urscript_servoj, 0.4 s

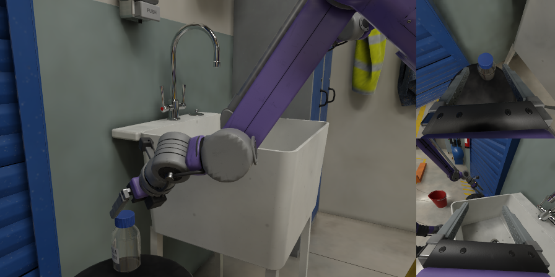R joints 39 2 101 71 100 73, 400 -243 532, 38 84 -39, 92 -39 6, 80. L joints 15 39 139 41 46 125, 602 245 187, 69 -27 -67, -37 -93 0, 79. Torso joints 241. Camera 132 729 491, 48 -85 -21, -87 -49 1
servoj([0.6730, 0.0422, 1.7595, 1.2366, 1.7476, 1.2818]) # right
rq_move(0) # right
servoj([0.2576, 0.6752, 2.4234, 0.7070, 0.7968, 2.1805]) # left
rq_move(2) # left
set_torso([0.241])

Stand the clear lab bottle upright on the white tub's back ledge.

servoj([0.2333, 0.8089, 2.4630, 0.6868, 0.7878, 2.2120]) # left
